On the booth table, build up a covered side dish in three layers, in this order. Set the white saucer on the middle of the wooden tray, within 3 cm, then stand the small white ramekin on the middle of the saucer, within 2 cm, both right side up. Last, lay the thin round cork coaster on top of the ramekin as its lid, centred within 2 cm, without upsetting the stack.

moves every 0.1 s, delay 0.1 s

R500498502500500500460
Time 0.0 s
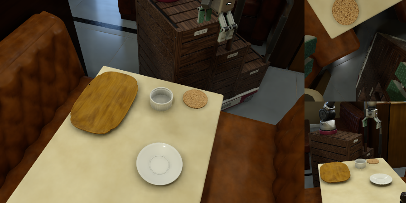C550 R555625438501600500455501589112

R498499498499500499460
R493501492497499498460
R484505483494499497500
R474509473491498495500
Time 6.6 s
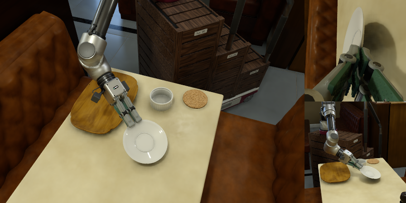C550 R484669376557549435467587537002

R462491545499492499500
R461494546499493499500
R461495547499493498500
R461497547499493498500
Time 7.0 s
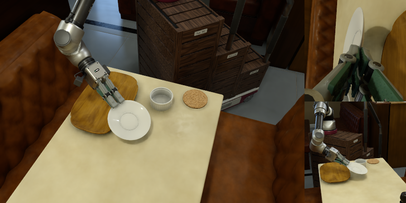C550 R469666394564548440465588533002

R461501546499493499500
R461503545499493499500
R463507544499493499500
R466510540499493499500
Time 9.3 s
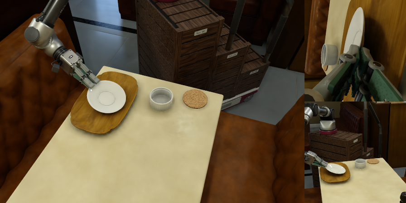C550 R443676423574545451462589525002

R500509501500500501510
R500504501500500501509
hold
hold
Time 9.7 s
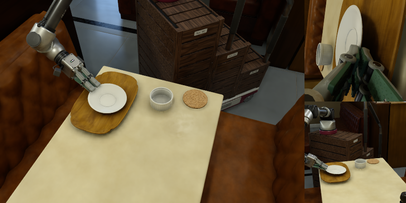C550 R443681423574545451462589525002

hold
hold
hold
hold
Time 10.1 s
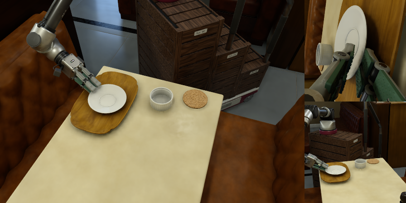C550 R443681423574545451462589525015

hold
hold
hold
R500498501
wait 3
R498497503
R494496505
R489492509
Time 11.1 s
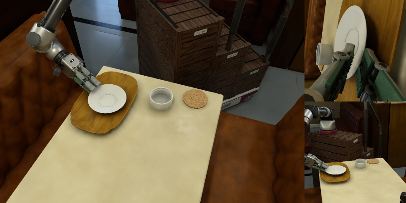C550 R442681423574546451462589525015

R487488511
R492480510502500503500
R502475507504500506500
R519472500507500510500
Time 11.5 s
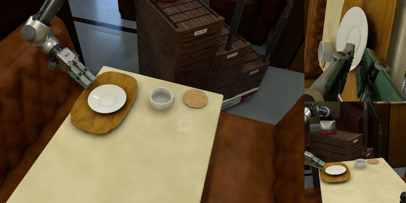C550 R438675427573548452460588526015

R533475495510500514540
R546479491511500516540
R550484490512500517540
R552489490512499518540
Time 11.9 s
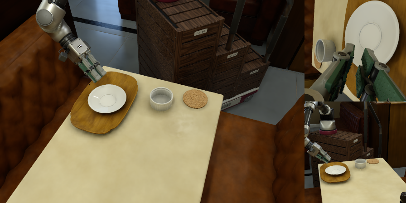C550 R452667425562567458445575537015

R552490489512499518540
R553492490512500517540
R552493490512500517540
R553495490511499518540
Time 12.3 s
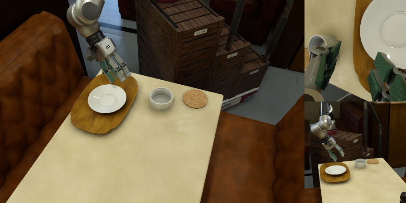C550 R473664420543585471429552548055

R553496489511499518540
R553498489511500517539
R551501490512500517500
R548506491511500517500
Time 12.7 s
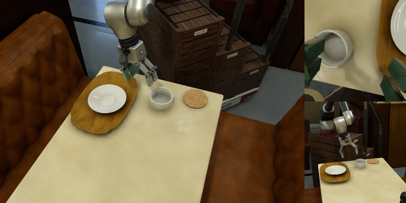C550 R494663416521597486419525553098

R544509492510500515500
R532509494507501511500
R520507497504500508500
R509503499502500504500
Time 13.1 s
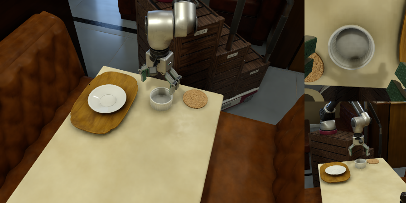C550 R510667413502600499417502555112

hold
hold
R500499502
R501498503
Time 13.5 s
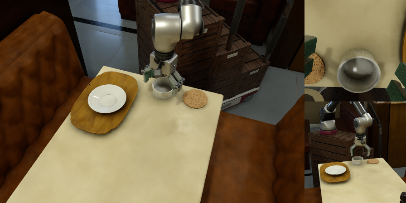C550 R512668412500600500417500555112

R502495508
R503492514
R504494522
R504498528
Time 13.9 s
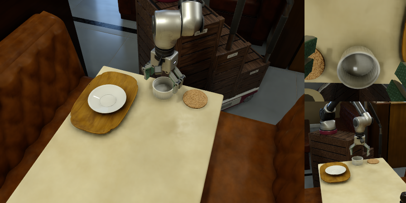C550 R512666416500600500417500555112

R504504525
R503507517
R502505508
hold
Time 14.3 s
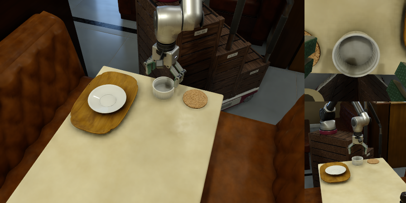C550 R514669424500600500417500555112

hold
R500506502
R500514503
R501523505
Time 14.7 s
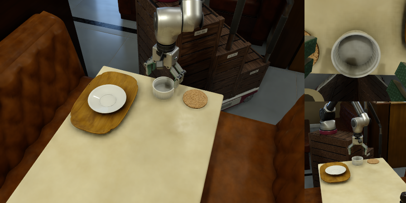C550 R514671425500600500417500555112

R501525504
R501522504
R500514502
R500506502
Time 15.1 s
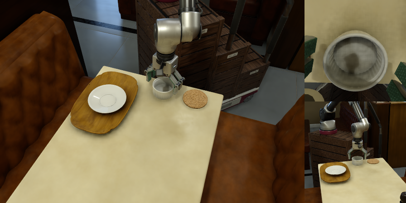C550 R514680426500600500417500555112

R500501501
hold
R501498501500500500466
R501498501
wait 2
